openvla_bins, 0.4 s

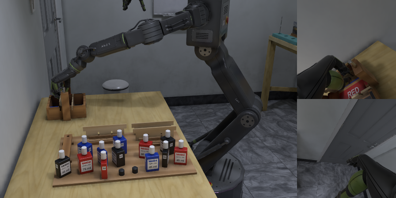R -78 -498 1853, 0 93 37, -93 -13 34, 96, tips 15 -12 123, 21 106 124, 4 106 125, -13 107 122, -28 104 102. L -386 -14 1491, -7 94 34, 98 1 19, 0, tips 15 -40 124, 23 -54 126, 6 -54 126, -10 -43 56, -22 -42 51. Base. Camera 611, 0 -93 -37

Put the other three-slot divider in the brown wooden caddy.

128 128 128 128 128 128 255 128 128 128 128 128 128 128 128 128 128 128 128 128 128 128 128 133 130 128 127 129 0 128 128 128 128 128 128 128 128 128 128 128 128 128 128 128 128 128 128
